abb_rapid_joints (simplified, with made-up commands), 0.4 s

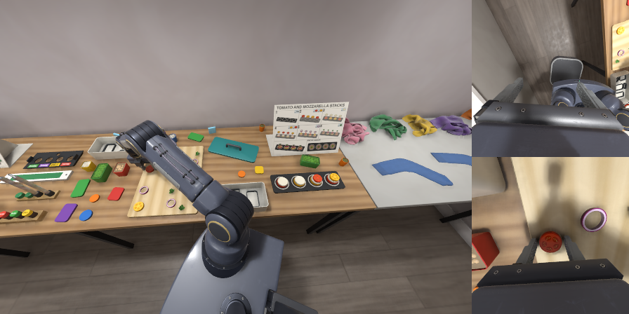R joints 10 66 -20 51 -2 59 53, 620 -372 790, -1 0 -100, -93 -36 1, 56. L joints 68 -14 65 81 -8 103 -5, 335 271 1249, 0 0 -100, 0 -100 0, 110. Torso joints 517. Base. Head -70 52. Camera -1 -71 1523, 21 -58 -79, -94 -34 0
T_ROB_R: MoveAbsJ [9.6,66.0,-19.7,50.9,-1.5,58.5,52.9], v10, fine, tool0;
T_ROB_R: g_MoveTo 55.6;
T_ROB_L: MoveAbsJ [67.9,-13.6,65.3,81.4,-7.8,103.1,-5.0], v10, fine, tool0;
T_ROB_L: g_MoveTo 110.0;
Set_torso [516.5];
Set_base [0.0,0.0,0.0];
Set_head [-70.1,52.0];

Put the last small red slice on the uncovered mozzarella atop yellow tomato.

T_ROB_R: MoveAbsJ [9.6,65.8,-19.6,51.4,-1.5,58.2,52.9], v10, fine, tool0;
T_ROB_R: g_MoveTo 46.8;
Set_base [0.0,0.1,0.0];
Set_head [-70.0,51.9];
